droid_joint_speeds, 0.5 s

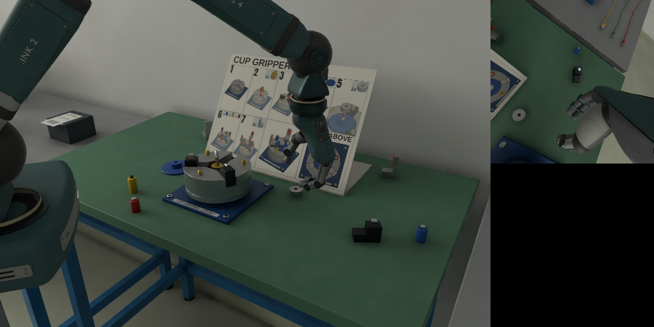R joints -2 31 94 54 61, 578 57 125, -30 52 -80, 42 -68 -60, 41, tips 15 19 124, 23 75 125, 6 75 126. Torso joints 626. Base. Camera 303 -649 505, 21 88 -43, 97 -25 -3

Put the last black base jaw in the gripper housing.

[0.22, 0.13, 0.11, -1.16, -1.19, 0.57, 0.000, 0.000, 0.000, 0.000, 0.000, 0.000, 0.000, 0.000, 0.000, 0.000, 0.000, 0.000, 0.000]
